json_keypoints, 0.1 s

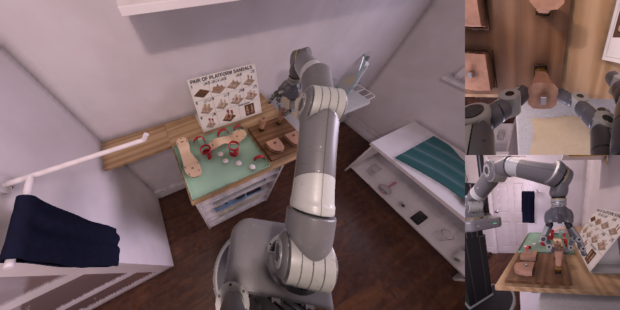R 804 -7 129, 3 3 -100, 83 56 5, 35, tips 0 -30 175, 30 95 176, 0 28 177, -30 95 176. Camera 11 167 757, 56 9 -82, 15 -99 0
{"arm": {"points": [800.2, -10.4, 249.3, 781.6, -22.1, 128.2, 826.9, 8.7, 130.7], "thumb": [0.0, -29.9, 175.4], "index": [30.3, 94.8, 176.5], "middle": [0.0, 28.2, 177.2], "ring": [-30.3, 95.3, 176.2]}}

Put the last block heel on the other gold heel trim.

{"arm": {"points": [800.0, -10.3, 249.1, 787.9, -18.0, 128.3, 821.0, 4.7, 130.2], "thumb": [0.0, -19.9, 172.8], "index": [30.3, 94.4, 176.6], "middle": [0.0, 11.5, 172.2], "ring": [-30.3, 94.9, 176.4]}}
